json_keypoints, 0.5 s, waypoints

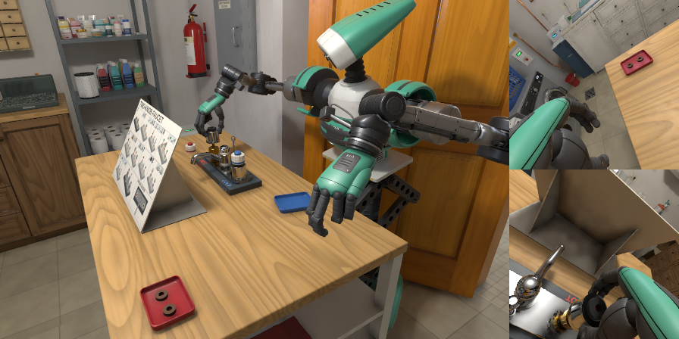R 486 -277 135, -1 2 -100, 100 -5 -1, 42, tips 15 18 124, 23 75 125, 6 76 125, -10 43 56, -22 42 51. L 545 428 171, 0 0 -100, -98 -21 0, 40, tips 14 -19 124, 24 -74 125, 7 -74 125, -10 -40 66, -21 -39 59. Base. Camera 904 801 519, -43 -79 -43, -87 49 -3
{"right": {"points": [486.3, -279.3, 254.7, 454.4, -275.8, 135.0, 516.7, -279.1, 134.6], "thumb": [14.9, 18.1, 124.1], "index": [23.5, 75.0, 125.0], "middle": [6.4, 76.0, 125.1], "ring": [-10.0, 43.4, 55.7], "little": [-21.9, 41.9, 50.6]}, "left": {"points": [544.6, 428.6, 290.8, 515.6, 421.9, 170.7, 574.4, 434.5, 170.9], "thumb": [14.5, -19.2, 124.3], "index": [23.6, -74.4, 125.0], "middle": [6.7, -74.4, 125.5], "ring": [-10.2, -40.5, 66.1], "little": [-21.1, -39.5, 59.4]}, "base": [0.0, 0.0, 0.000]}

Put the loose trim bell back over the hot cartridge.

{"right": {"points": [485.4, -279.8, 234.2, 461.2, -276.6, 114.3, 509.0, -279.2, 114.1], "thumb": [16.3, 31.4, 121.8], "index": [22.7, 68.1, 123.9], "middle": [6.4, 69.0, 123.6], "ring": [-10.3, 42.9, 55.9], "little": [-21.4, 41.5, 51.0]}, "left": {"points": [544.4, 428.6, 290.9, 515.4, 422.1, 170.8, 574.3, 434.6, 171.0], "thumb": [14.6, -19.0, 124.4], "index": [23.5, -74.5, 125.0], "middle": [6.7, -74.4, 125.4], "ring": [-10.4, -40.7, 65.3], "little": [-21.5, -39.6, 58.9]}, "base": [0.0, -0.1, 0.000]}
